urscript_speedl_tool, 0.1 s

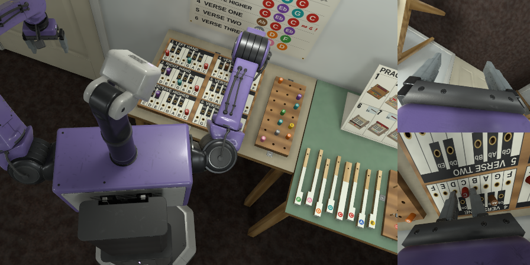R 274 1233 817, 0 100 0, -94 0 33, 29. L -425 1036 758, 0 100 0, -100 0 -8, 94. Base. Camera 1290, 7 91 41, 100 -8 0

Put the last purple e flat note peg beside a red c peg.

speedl(in_tool([-0.005, -0.205, -0.032, 0.00, 0.00, 0.00]), a=5) # right
rq_move(175) # right
speedl(in_tool([0.000, 0.000, 0.000, 0.00, 0.00, 0.00]), a=5) # left
rq_move(0) # left
set_base([0.000, 0.000, 0.00])
